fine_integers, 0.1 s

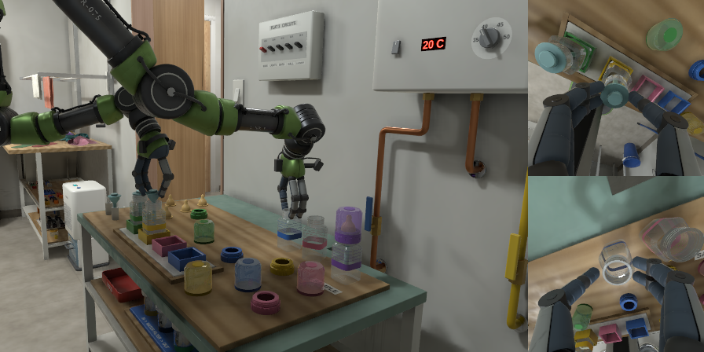R 683 -220 119, 0 0 -100, -24 -97 0, 46, tips 0 -32 145, 12 31 147, -12 31 147. L 402 -1 158, 0 0 -100, 40 -91 0, 33, tips 0 26 146, 12 -24 146, -12 -26 147. Base. Camera 11 -1039 400, 57 80 -18, 81 -58 2
68340,-22034,11877,-31168,3788,-49,4567,0,-3198,14542,1152,3063,14678,-1152,3096,14675,40221,-141,15803,30732,6495,-43,3350,0,2563,14557,1152,-2430,14646,-1151,-2563,14663,0,0,0

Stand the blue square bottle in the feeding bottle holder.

68352,-22039,11556,-31169,3789,-61,3704,0,-2696,14541,1152,2560,14678,-1151,2576,14634,40230,-152,14117,30717,6491,-2,1885,0,2259,14524,1152,-2148,14569,-1152,-2190,14578,0,0,2
